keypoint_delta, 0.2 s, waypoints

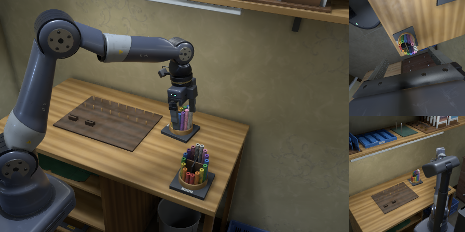R 62 568 855, 13 99 -7, 47 0 88, 110. Base. Camera 831, 3 55 83, 100 -5 0

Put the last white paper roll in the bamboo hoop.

done
